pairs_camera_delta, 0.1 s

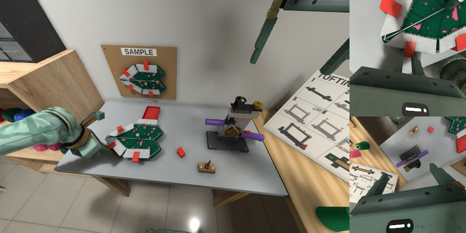R 222 -107 228, 0 68 73, -91 -30 28, 110. L -264 133 460, 16 53 83, 74 49 -45, 21. Base. Head 5 47. Camera 477, 0 -69 -73

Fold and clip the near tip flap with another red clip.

R: position x=+0 y=+0 z=+0 | L: position x=+2 y=+0 z=+2 rotation rx=-0.4 ry=-0.2 rz=+0.0 grip=-21 | base forward=+0 left=+0 turn_left=+0.0
